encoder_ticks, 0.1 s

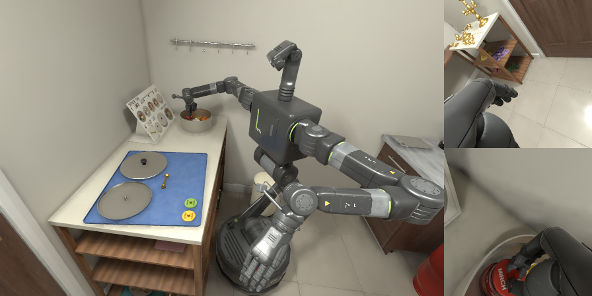R joints 103 101 -116 82 53 -84 107, 208 -760 71, 1 0 -100, -49 -87 0, 4, tips 14 32 124, 23 52 126, 6 50 124, -10 43 56, -22 42 51. L joints 83 97 -82 124 62 -65 53, 377 451 168, 0 0 -100, -94 -34 0, 96, tips 15 12 123, 21 -106 124, 4 -106 125, -13 -107 122, -28 -104 102. Torso joints 328. Base. Camera 620 681 747, -37 -75 -55, -91 41 5
3217,3195,731,2978,2655,1087,3267,4,14,32,124,23,52,126,6,50,124,-10,43,56,-22,42,51,2994,3151,1115,3457,2756,1307,2654,96,15,12,123,21,-106,124,4,-106,125,-13,-107,122,-28,-104,102,328,0,0,2048

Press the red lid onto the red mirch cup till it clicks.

3200,3183,701,2966,2668,1126,3293,0,16,47,119,20,39,121,5,45,121,-10,43,56,-22,42,50,2994,3151,1116,3458,2755,1305,2655,96,15,12,123,21,-106,124,4,-106,125,-13,-107,122,-28,-104,102,328,0,0,2048
